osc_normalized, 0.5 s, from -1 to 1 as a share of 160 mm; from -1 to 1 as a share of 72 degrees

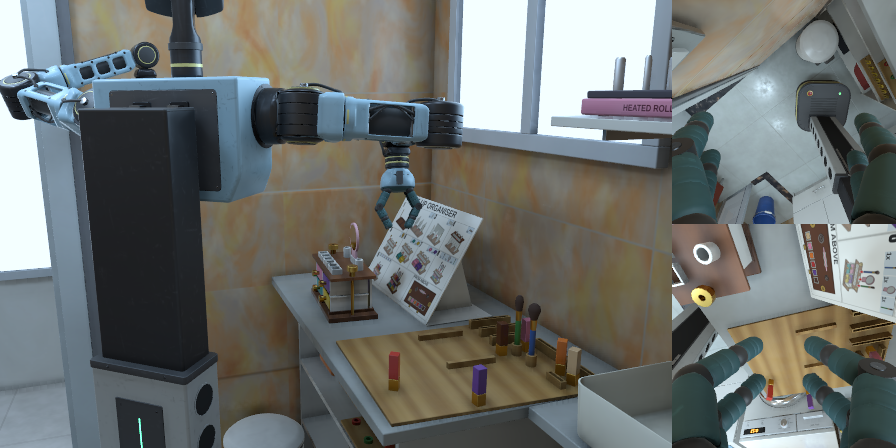R 429 -329 257, -25 -10 -96, 38 -93 0, 33, tips 18 -25 131, 19 24 131, -19 25 131, -19 -25 131. L 353 335 451, 0 0 -100, 0 -100 0, 112, tips 19 66 131, 19 -66 131, -19 -66 131, -19 66 131. Base. Camera -952 -696 568, 91 35 -21, 36 -93 -1

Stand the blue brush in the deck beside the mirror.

[-0.412, -0.724, -0.188, 0.022, -0.104, -0.235, 0.40, 0.000, 0.000, 0.000, 0.000, 0.000, 0.000, 0.000, 0.000, 0.000, 0.000, 0.000, 0.000, 0.000, -0.002, 0.001, 0.000, 0.000, 0.000, -1.00, 0.000, 0.000, 0.000, 0.000, 0.000, 0.000, 0.000, 0.000, 0.000, 0.000, 0.000, 0.000, 0.000, 0.000, 0.000]
